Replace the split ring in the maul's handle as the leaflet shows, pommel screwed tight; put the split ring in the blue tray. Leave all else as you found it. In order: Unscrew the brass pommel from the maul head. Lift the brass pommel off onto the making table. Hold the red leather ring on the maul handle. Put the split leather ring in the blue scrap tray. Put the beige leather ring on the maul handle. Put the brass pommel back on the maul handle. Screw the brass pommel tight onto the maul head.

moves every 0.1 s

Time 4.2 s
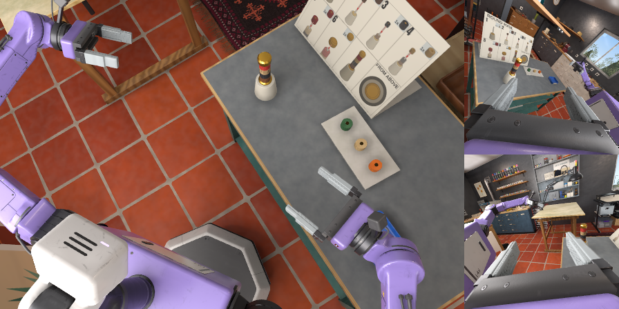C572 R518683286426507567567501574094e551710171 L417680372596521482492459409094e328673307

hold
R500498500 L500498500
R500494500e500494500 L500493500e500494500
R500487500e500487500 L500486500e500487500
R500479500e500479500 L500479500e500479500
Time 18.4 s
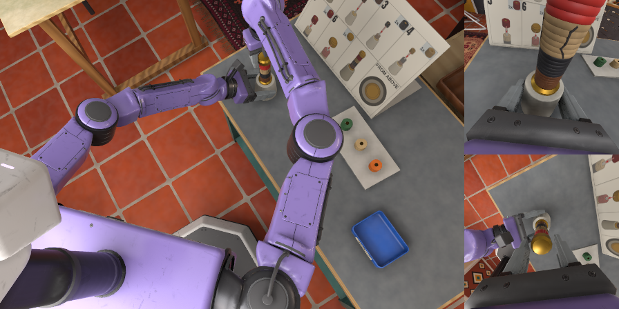C572 R500720384500600500597500525050e522662303 L503757385583547529533500406067e401685328

R499499500500570500500
R499500500500572500500
R500500500500572500500
R500500500499572500500e498493501
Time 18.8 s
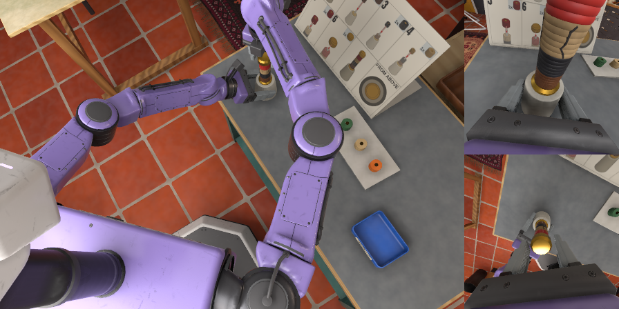C572 R500720384500600500590500455050e523660303 L503757385583547529533500406067e401685328

R500499500500572500500
R500499500500572500500e499496502
R500500500500572500500
R500500500500572500500
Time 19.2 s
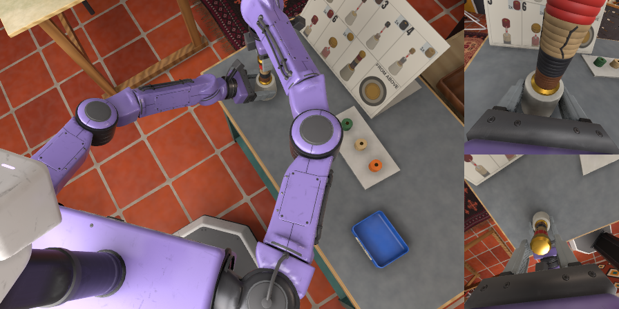C572 R500720384500600500517500401050e523658303 L503757385583547529533500406067e400685328

R500500500500572500500e498494501
R500500500500572500500
R500500500500572501500
R500500500500572501500e499493502
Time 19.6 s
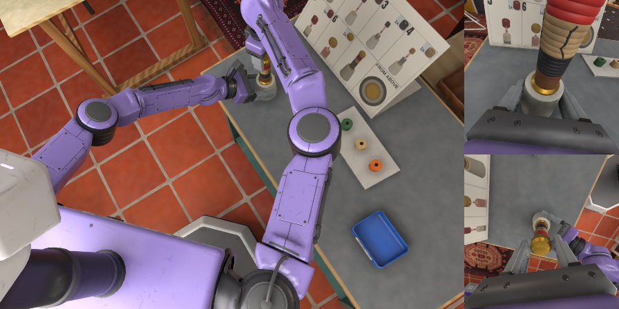C572 R500720384500600500438500421050e522655303 L503757385583547529533500406067e401685328

R500500500500572501500
R500499500500572500500e498494501
R500500500500572500500
R500500500500572500500
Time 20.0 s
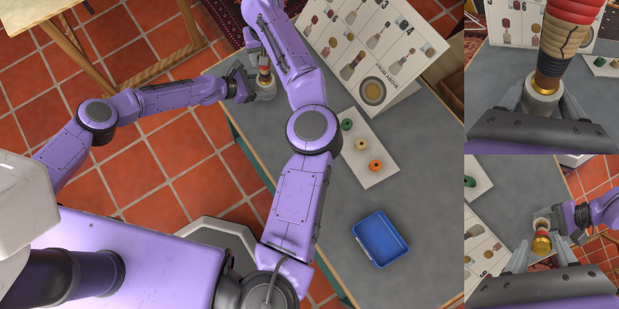C572 R500720384500600500400500493050e522653303 L503757385583547529533500406067e401685328

R500500500500572500500e496493502
R500499500500572500500
R500500500500572501500
R500499500500572501500e498493500
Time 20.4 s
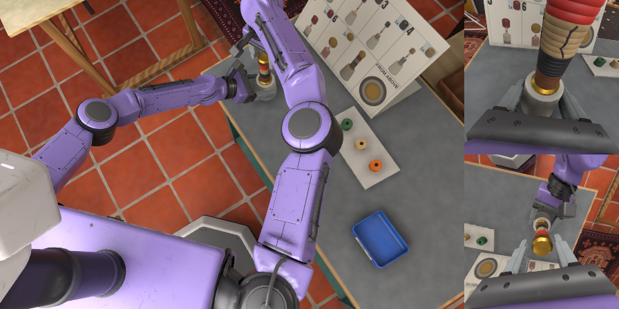C572 R500720384500600500428500569050e520650304 L503757385583547529533500406067e401685328

R500500500500572500500
R500500500500571500500
R500500500500566500500e496492500
R500500500500559500500
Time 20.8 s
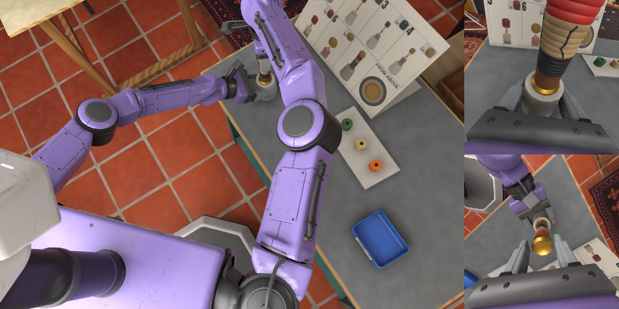C572 R500720384500600500501500600050e519647304 L503757385584547529533500406067e401685328

R500499500500545500500
R500500500500531500500
R500500500500516500500
R500500500500507500500
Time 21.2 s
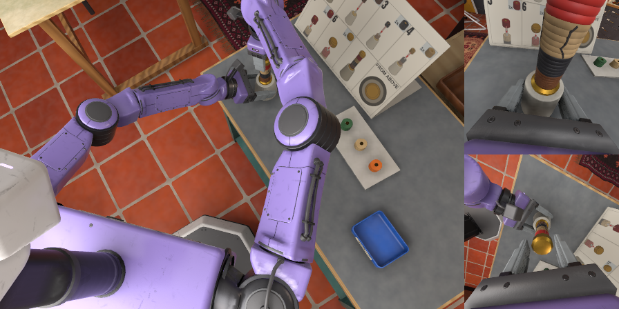C572 R500720384500600500543500590050e518646304 L503757385584547529533500406067e401685328

hold
R500499500500500500460
R500500500500500500460
R499500500500500500462
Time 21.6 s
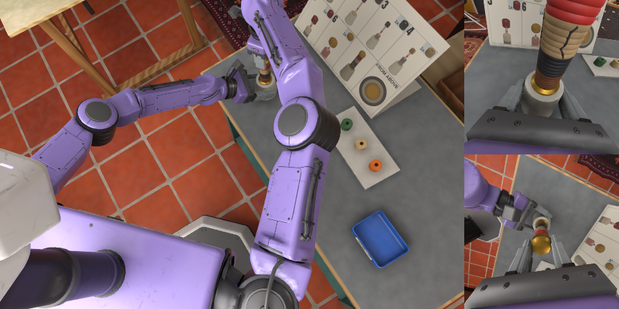C572 R500720384500600500545500589038e518646304 L503757385583547529533500406067e401685328

hold
hold
hold
R500500499500481500500e505504499 L500500500
R500500499500462500500
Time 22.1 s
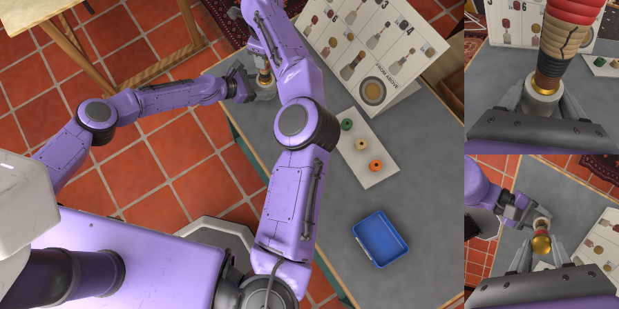C572 R500720384500600500542500591039e518646304 L503757385584547529533500406067e401685328

R500500499500443500500
R500500500500434501500
R500500500500430500500e505508500
R500500499499428500500
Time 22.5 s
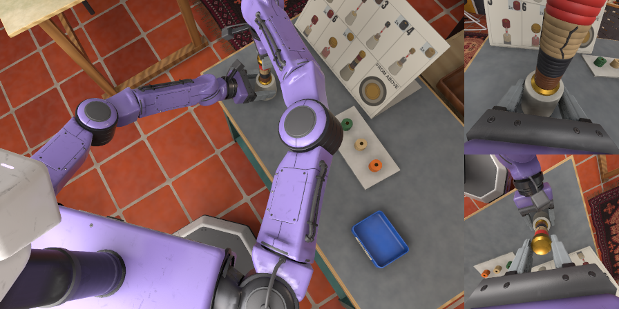C572 R500720384500600500463500593039e520648304 L503757385583547529533500406067e400685328

R500500499500428500500e506511500
R500500499499428500500
R500500499499428500500
R500500499499428500500e503510499
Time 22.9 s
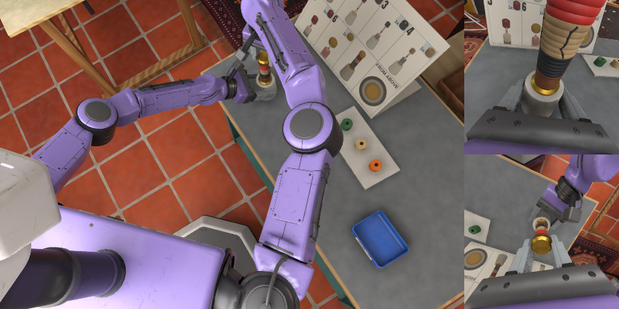C572 R500720384500600501406500535039e521651304 L503757385583547529533500406067e400685328

R500500499499428500500
R500500499499428500500
R500500499499428500500
R500500499500428500500e503507499
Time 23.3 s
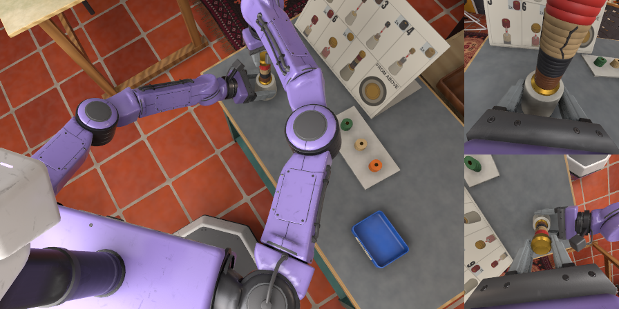C572 R500720384500600500411500454039e521654303 L503757385583547529533500406067e401685328

R500500498500428500500
R500500498500427500500e503510499
R501500499499427500500
R501500499499428500500
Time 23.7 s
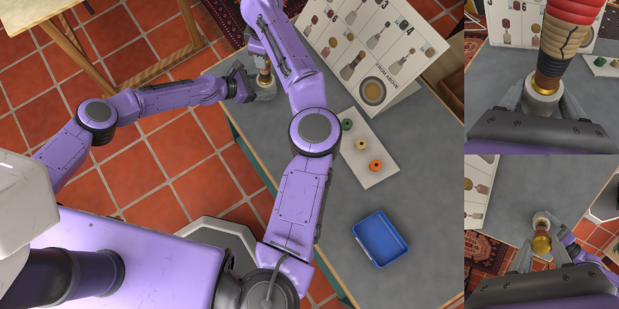C572 R500720384500600500475500403039e522656303 L503757385583547529533500406067e401685328

R501500499499428500500e500508499
R500500499500428500500
R501500499500428500500
R501500499500428500500e501508500
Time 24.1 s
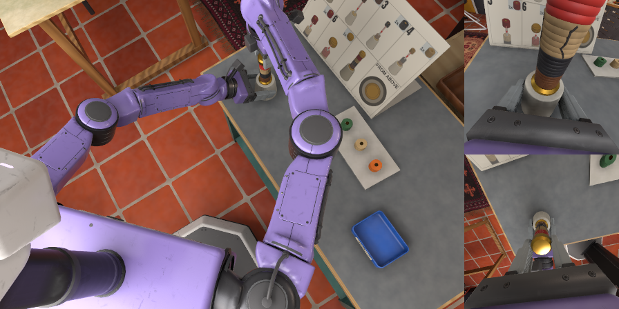C572 R500720384500600500554500416039e522658303 L503757385583547529533500406067e401685328

R501500499500428500500
R501500499500428500500
R500500499500428500500e500507500
R500500500500429500500
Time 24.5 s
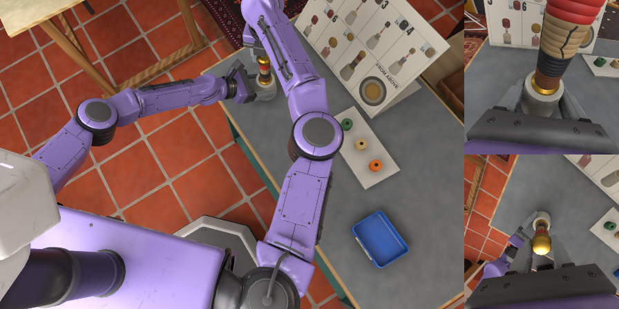C572 R500719384500600500599500484039e522661303 L503757385583547529533500406067e401685328

R500500500500433500500
R500500500500441500500e498506501
R500500499500455500500
R500500499500469500512
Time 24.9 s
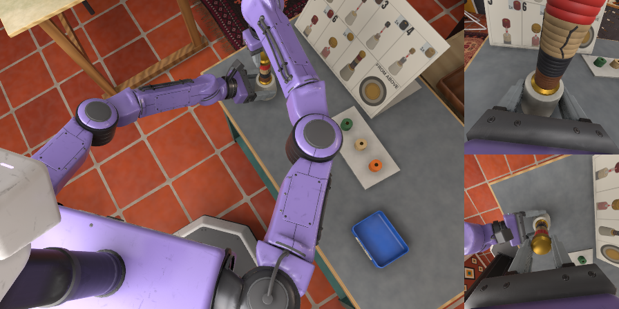C572 R500719384500600500588500547039e522663303 L503757385583547529533500406067e401685328

R500500499500483500500
hold
hold
R500500500500503500500
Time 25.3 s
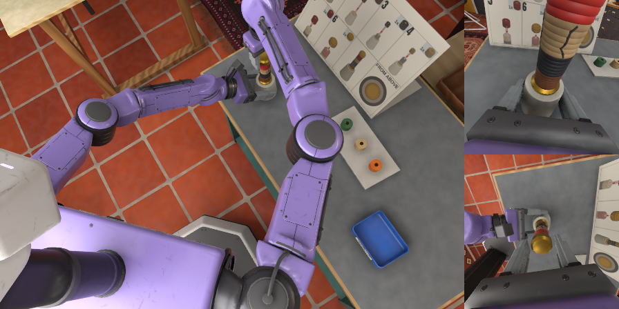C572 R500720384500600500583500556051e522663303 L503757385583547529533500406067e401685328

R499499500500519500500
R500499500500537500500
R500499500500555500500e499496502
R500500500500565500500
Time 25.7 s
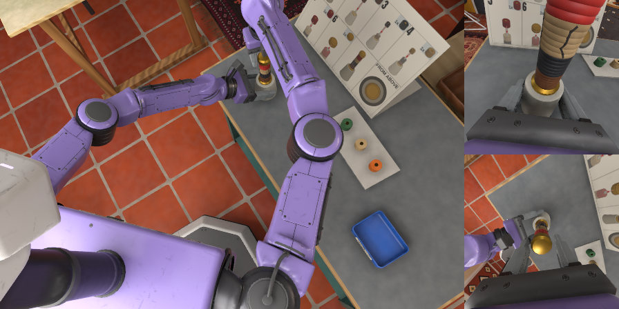C572 R500719384500600500599500516051e522662303 L503757385583547529533500406067e401685328

R500500500500570500500
R500500500500572500500e499494502
R500500500500572500500
R500500500500572500500e499498501
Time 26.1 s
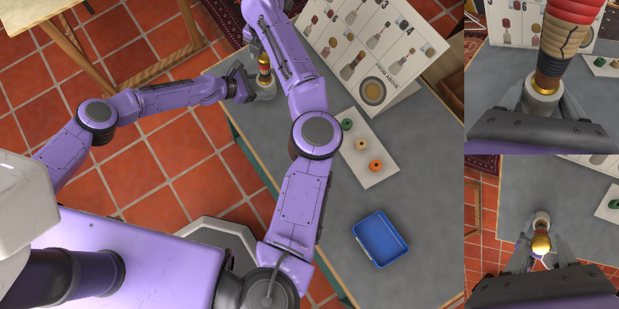C572 R500720384500600500578500438051e522660303 L503757385583547529533500406067e401685328

R500499500500572500500
R500500500500572500500
R500500500500572500500
R500500500500572500500e500494499
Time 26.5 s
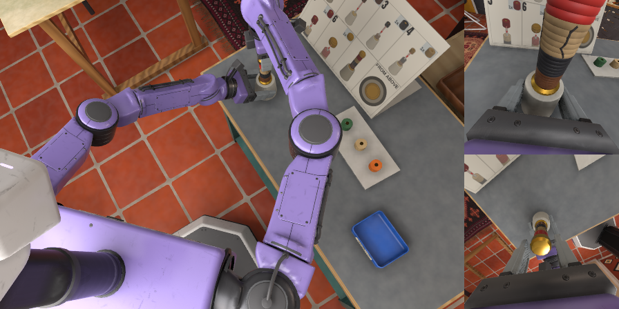C572 R500720384500600500507500400051e522658303 L503757385583547529533500406067e401685328

R500499500500572500500
R500500499500572500500
R500500499500572500500e500493500
R500500500500572500500
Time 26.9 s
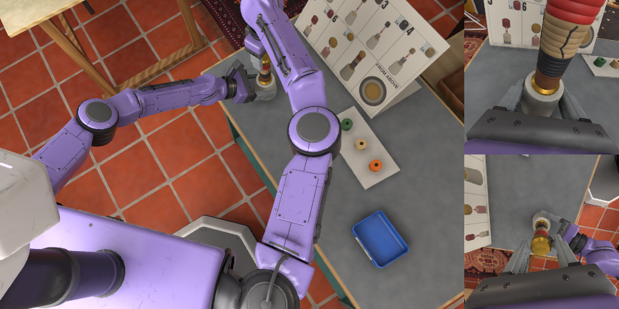C572 R500719384500600500431501428051e522655303 L503757385583547529533500406067e401685328

R500500500500572501500
R500499500500572501500e499494501
R500499500500572500500
R500500499500572500500
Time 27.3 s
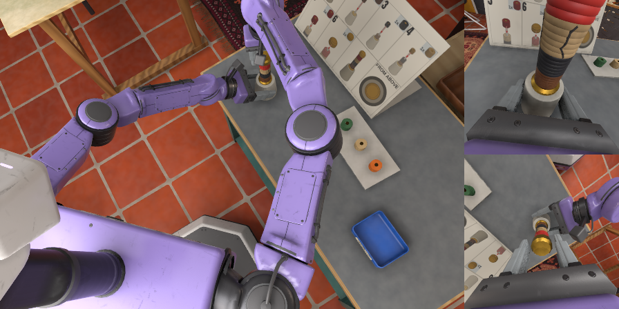C572 R500720384500600500400500503051e522653303 L503757385583547529533500406067e401685328

R500500500500572500500
R500499500500572500500e497492500
R500500500500572500500
R500500500500572500500
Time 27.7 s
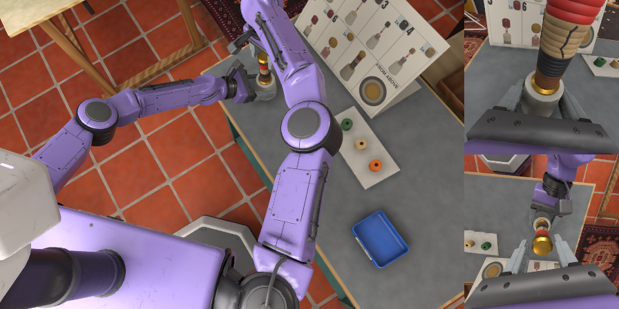C572 R500719384500600500428500569051e520650304 L503757385583547529533500406067e401685328

R500500500500572500500e497493499
R500499500500571500500
R500499500500566500500
R500500500500559500500e497494499
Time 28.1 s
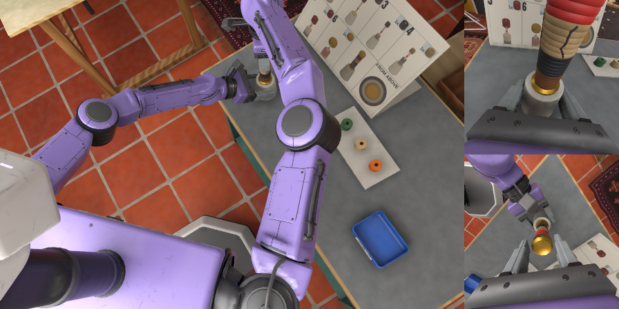C572 R500720384500600499510501600051e519648304 L503757385583547529533500406067e401685328

R500499500501545500500
R500500500501531500500
R500500500500517500500
R500500499
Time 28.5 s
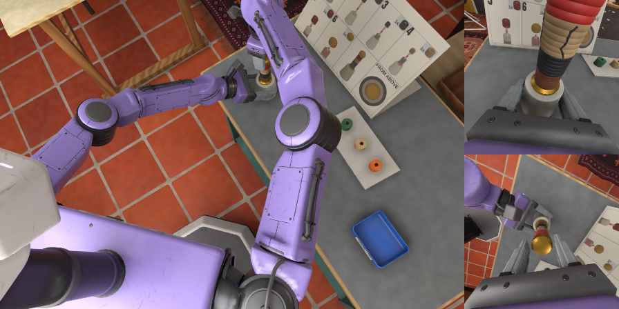C572 R500719384500600500544500590051e518646304 L503757385583547529533500406067e401685328

hold
R500500499500500500460
R500500500500499500460
R500500500500499500460
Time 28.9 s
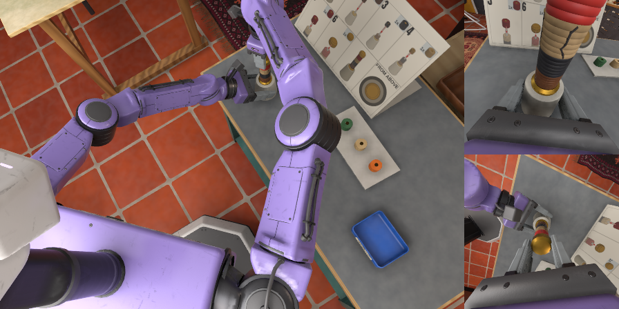C572 R500719384500600500545500589039e518646304 L503757385583547529533500406067e401685328

R500500500500500500490
R500500500500500500490
R500500499500500500490
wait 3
R500500500
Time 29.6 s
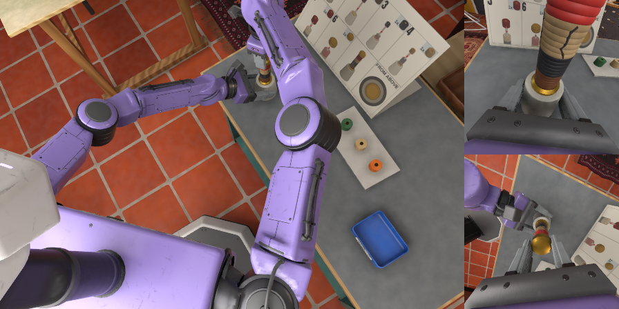C572 R500719384500600500544500590039e518646304 L503757385583547529533500406067e401685328

hold
hold
hold
R500500499500481500500
R500500499500462500500e505505499
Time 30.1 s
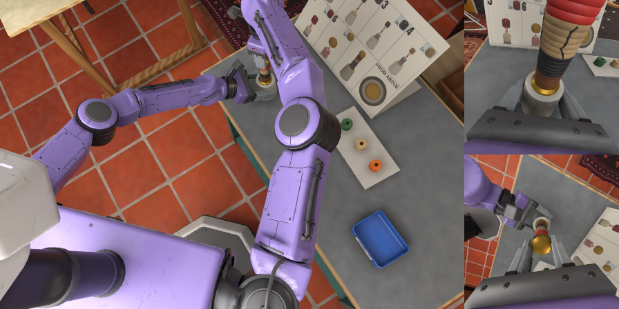C572 R500719384500600500541500591039e518646304 L503757385583547529533500406067e401685328

R500500500500443500500
R500500500500435500500
R500500500500430500500e506510499
R499500499500428500500
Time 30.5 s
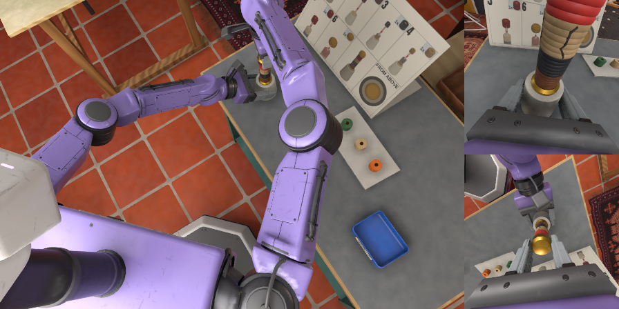C572 R500719384501600500463500593039e519648304 L503757385583547529533500406067e400685328

R500500499500428500500
R500500499500428500500
R500500500499428500500e502509499
R500500500499428500500
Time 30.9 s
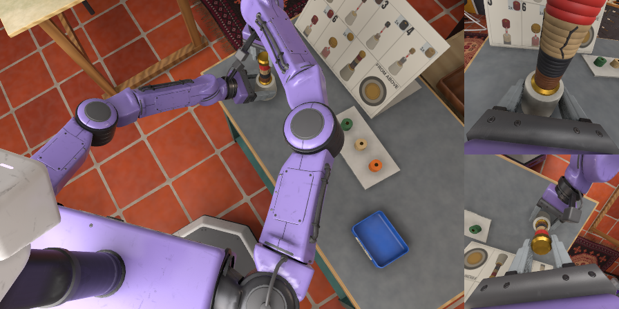C572 R500719384501600501406500535039e521651303 L503757385583547529533500406067e400685328

R500500500499428500500
R500500499499428500500e503509499
R500500499500428500500
R500500499499428500500
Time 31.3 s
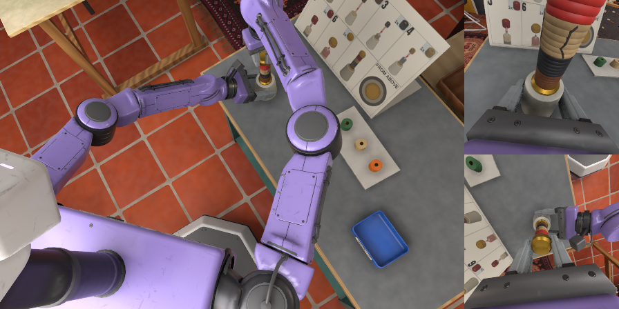C572 R500719384500600501411501454039e522654303 L503757385583547529533500406067e400685328

R500500499499428500500e501508498
R500500499499428500500
R500500499499428500500
R500500499499428500500e500509499
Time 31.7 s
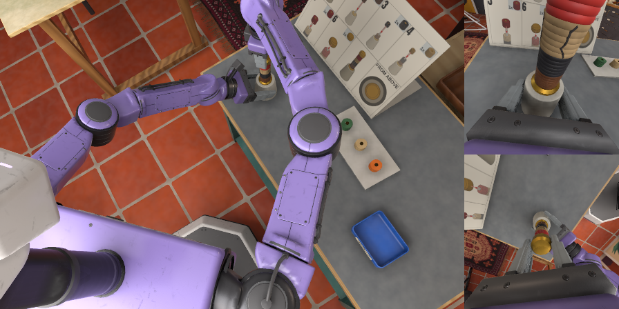C572 R500719384500600500464501407039e522656303 L503757385583547529533500406067e401685328

R500500499499428500500
R500500499499428500500
R501500499499428500500e500507498
R501500499500428500500
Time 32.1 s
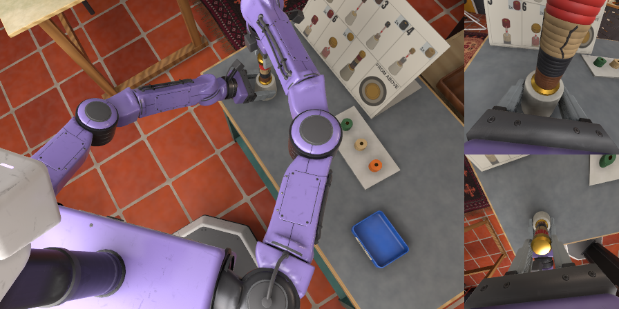C572 R500719384500600500554500416039e522658303 L503757385584547529533500406067e401685328

R501500499500428500500
R500500499500428500500e500507500
R500500499500428500500
R500500499500428499500
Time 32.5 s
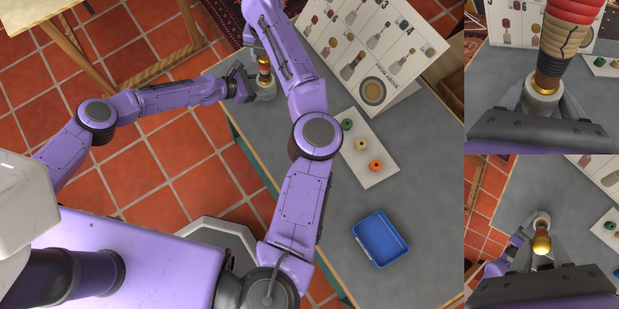C572 R500719384500600500599500484039e522661303 L503757385583547529533500406067e401685328

R500500499500433500500e499508500
R500500499500441500500
R500500500500455500500
R500500500500469500511
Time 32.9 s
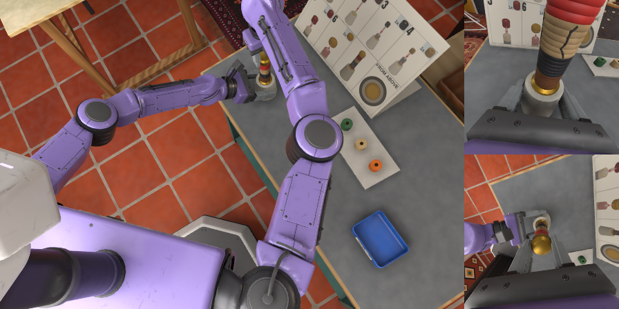C572 R500719384500600500588500547041e522663303 L503757385583547529533500406067e401685328

R500500500500483500500
hold
hold
R500500500500503500500
